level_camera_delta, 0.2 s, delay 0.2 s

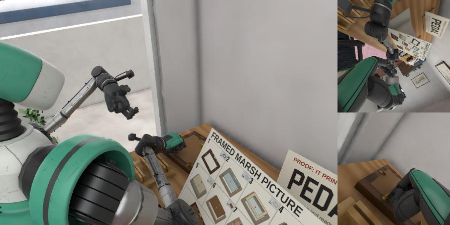R -24 682 958, 27 91 32, 59 -42 69, 0, tips 21 44 80, 17 47 124, 6 43 74, -10 40 66, -22 39 60. L -152 370 810, 49 -38 -79, -18 -93 33, 51, tips 15 -14 124, 24 -79 125, 6 -80 125, -10 -41 66, -22 -39 60. Base. Camera 714, -4 46 89, 100 8 0

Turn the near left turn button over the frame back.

R499488504500500500500t500500500i500501500m500500500r500500500l501500500 L499500500500500500501t500500500i500499500m500500500r500500499l500500500 B500500500
